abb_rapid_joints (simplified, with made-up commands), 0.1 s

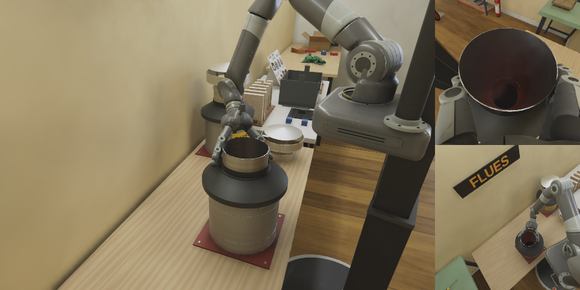R joints 14 52 21 116 9 63 -81, 359 192 312, -56 56 -61, 70 71 1, 149, tips 0 -88 177, 30 100 174, 0 85 179, -30 100 174. Torso joints 944. Camera -60 932 809, 51 -72 -47, -82 -58 0
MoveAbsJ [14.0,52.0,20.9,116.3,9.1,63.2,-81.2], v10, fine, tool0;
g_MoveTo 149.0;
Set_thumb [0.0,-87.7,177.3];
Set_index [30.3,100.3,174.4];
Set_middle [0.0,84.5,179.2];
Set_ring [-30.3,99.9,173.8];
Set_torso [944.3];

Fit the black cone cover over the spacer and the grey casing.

MoveAbsJ [13.9,53.3,20.6,115.7,9.3,62.4,-81.3], v60, fine, tool0;
g_MoveTo 134.5;
Set_thumb [0.0,-45.7,184.2];
Set_index [30.3,100.2,174.5];
Set_middle [0.0,14.6,179.2];
Set_ring [-30.3,94.4,176.4];
